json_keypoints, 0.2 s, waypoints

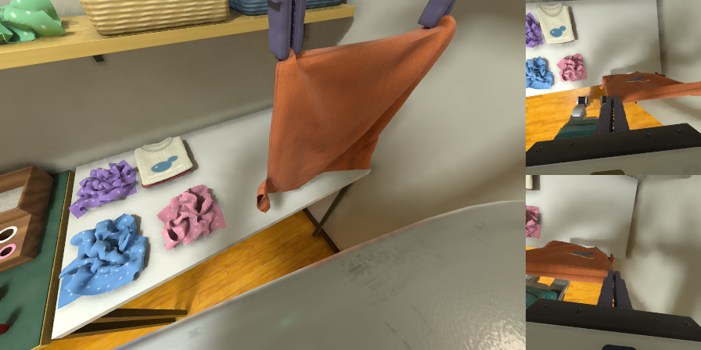R 373 -372 1256, 12 -19 -97, 15 -97 21, 4. L 336 -121 1256, 11 -12 -99, 15 -98 14, 3. Base. Head -20 52. Camera 140 -26 1311, 58 -21 -79, -34 -94 0
{"right": {"points": [358.5, -349.7, 1373.4, 370.9, -361.1, 1254.0, 374.4, -383.9, 1258.8]}, "left": {"points": [323.7, -106.0, 1374.3, 338.0, -132.4, 1257.5, 334.6, -109.6, 1254.3]}, "base": [0.0, 0.0, 0.000], "head": [-0.347, 0.909]}

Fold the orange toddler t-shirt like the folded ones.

{"right": {"points": [358.9, -349.6, 1373.3, 371.5, -362.7, 1254.2, 374.5, -382.4, 1258.5]}, "left": {"points": [324.2, -105.7, 1374.4, 338.3, -130.7, 1257.4, 335.3, -110.8, 1254.6]}, "base": [-42.5, 0.0, 0.000]}
